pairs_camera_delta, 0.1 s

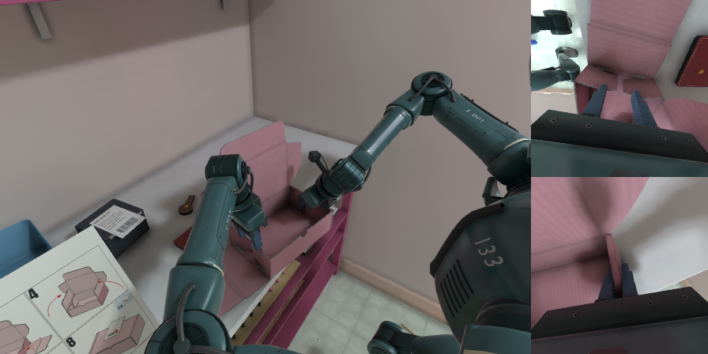R 105 73 823, -37 38 85, 75 -42 51, 10. L -36 140 668, 17 72 68, -67 -42 61, 44. Base. Camera 1359, -2 -81 -58

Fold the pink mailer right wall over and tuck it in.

R: position x=+0 y=+7 z=+8 rotation rx=+0.3 ry=+0.9 rz=+0.2 grip=-3 | L: position x=-6 y=-2 z=-7 rotation rx=-0.4 ry=-0.3 rz=+0.2 grip=+2 | base forward=+0 left=+0 turn_left=+0.0
